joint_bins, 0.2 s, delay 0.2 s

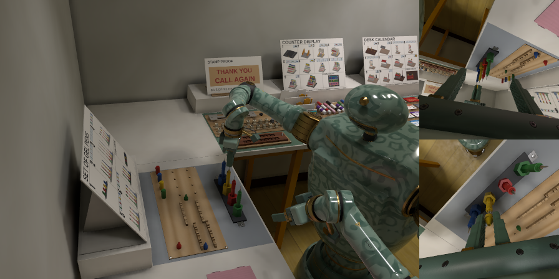R joints 127 83 -98 134 -120 123 -127, 365 -345 155, 0 0 -100, 70 71 0, 15. L joints 91 38 -65 130 115 -76 21, 385 -7 197, -2 -71 -71, 100 -2 0, 80. Torso joints 218. Base. Camera 990 510 901, -45 -72 -53, -87 50 5

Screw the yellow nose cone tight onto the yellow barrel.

127 130 128 128 129 125 128 27 128 128 128 128 128 128 128 185 128 128 128 128
